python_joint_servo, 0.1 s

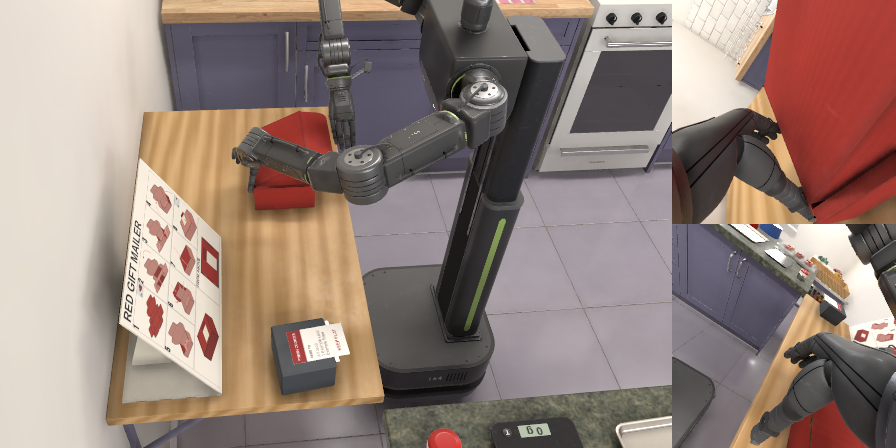R joints 110 36 -124 132 95 -27 1, 313 -16 135, -14 -1 -99, 4 100 -1, 81, tips 13 -10 103, 17 88 105, 3 89 105, -10 90 102, -23 87 86. L joints 80 31 -99 79 109 -41 -55, 573 51 64, 17 -1 -99, -4 100 -2, 81, tips 13 11 103, 18 -89 104, 3 -90 105, -11 -90 102, -24 -88 86. Torso joints 819. Base. Camera 565 1305 1200, -12 -68 -72, -99 12 5
right.servo_j([1.915, 0.630, -2.163, 2.309, 1.665, -0.466, 0.019])
right.gripper.move(0.081)
right.move_thumb(0.013, -0.010, 0.103)
right.move_index(0.017, 0.088, 0.105)
right.move_middle(0.003, 0.089, 0.105)
right.move_ring(-0.010, 0.090, 0.102)
right.move_little(-0.023, 0.087, 0.086)
left.servo_j([1.405, 0.541, -1.728, 1.376, 1.903, -0.720, -0.963])
left.gripper.move(0.081)
left.move_thumb(0.013, 0.011, 0.103)
left.move_index(0.018, -0.089, 0.104)
left.move_middle(0.003, -0.090, 0.105)
left.move_ring(-0.011, -0.090, 0.102)
left.move_little(-0.024, -0.088, 0.086)
torso.move(0.819)
base.move(0.000, 0.000, 0.000)

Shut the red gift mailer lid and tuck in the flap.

right.servo_j([1.810, 0.604, -2.164, 2.345, 1.143, -0.486, 0.367])
right.move_index(0.018, 0.089, 0.104)
right.move_middle(0.004, 0.089, 0.105)
right.move_little(-0.023, 0.088, 0.085)
left.servo_j([1.410, 0.545, -1.737, 1.390, 1.887, -0.704, -0.941])
left.move_thumb(0.013, 0.010, 0.103)
left.move_index(0.019, -0.090, 0.104)
left.move_ring(-0.011, -0.089, 0.102)
